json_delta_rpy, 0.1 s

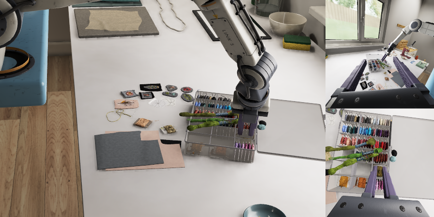R 827 -85 50, 16 43 -89, 94 -34 1, 15. L 474 298 324, 77 -63 -7, -61 -76 23, 80. Camera 409 -1076 708, 18 85 -50, 98 -18 4

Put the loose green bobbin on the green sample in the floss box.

{"right": {"position": {"x": -0.2, "y": 0.1, "z": 0.7}}}
